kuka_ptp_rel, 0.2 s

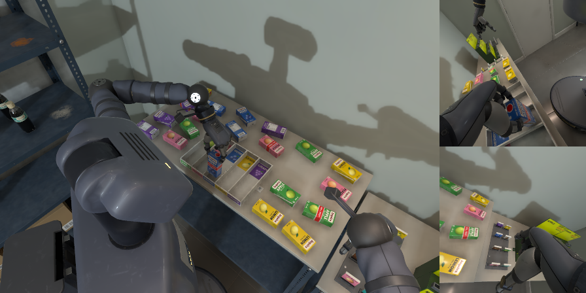R joints 111 45 -104 114 70 -69 69, 543 -142 207, 0 0 -100, 99 11 0, 72, tips 15 -12 123, 16 105 124, 6 44 74, -10 40 66, -21 39 60. L joints 110 100 -111 129 114 -64 -36, 326 302 132, -12 -6 -99, -45 89 0, 27, tips 15 -17 124, 15 -74 125, 6 -45 64, -10 -42 58, -22 -41 52. Torso joints 716. Camera 120 -241 877, 24 59 -77, 92 -39 -1

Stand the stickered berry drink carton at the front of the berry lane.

R: PTP_REL {A1 0.03, A2 0.10, A3 0.01, A4 0.11, A5 -0.01, A6 -0.01, A7 0.02}
L: PTP_REL {A1 -1.56, A2 0.98, A3 -1.11, A4 1.64, A5 -1.72, A6 2.05, A7 -0.22}
L: GRIP(12.5)
